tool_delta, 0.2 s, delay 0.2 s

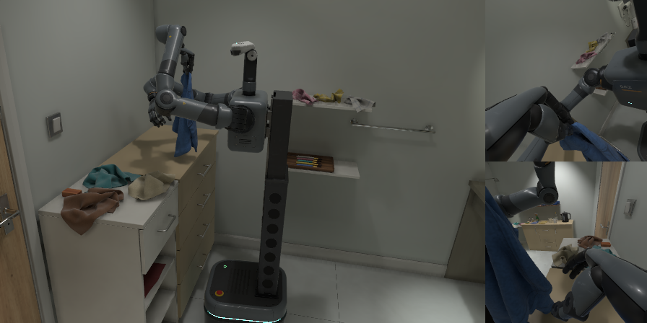R -371 574 1906, 60 77 -20, -30 0 -95, 57, tips 17 10 124, 27 83 124, 6 84 125, -16 84 121. L -249 315 1883, 8 99 11, -57 14 -81, 0, tips 15 -40 124, 24 -50 125, 6 -52 125, -13 -48 121. Base. Camera 1735, 2 38 92, 100 -5 0

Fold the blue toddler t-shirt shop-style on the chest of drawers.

R516504535496503505501t500499500i500500500m500500500r500500500 L500500500t508461478i498523488m500511494r500500500 B500500500
